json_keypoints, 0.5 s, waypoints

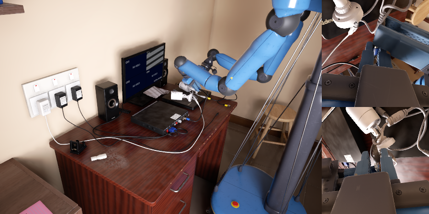R 524 -39 128, 24 55 -80, -19 -78 -59, 22. L 486 -19 125, -32 -51 -80, -21 -78 59, 11. Base. Camera -55 1230 708, 48 -74 -48, -83 -56 3
{"right": {"points": [494.6, -104.1, 224.3, 527.7, -22.2, 140.4, 519.6, -55.1, 115.6]}, "left": {"points": [523.9, 43.1, 220.3, 482.4, -30.9, 134.0, 489.0, -6.3, 115.5]}, "base": [0.0, 0.0, 0.000]}

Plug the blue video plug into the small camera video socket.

{"right": {"points": [473.2, -133.2, 249.2, 496.0, -37.8, 172.2, 498.6, -93.7, 133.7]}, "left": {"points": [523.1, 43.4, 220.5, 483.3, -26.5, 130.9, 487.6, -11.0, 119.1]}, "base": [0.2, -0.6, 0.000]}
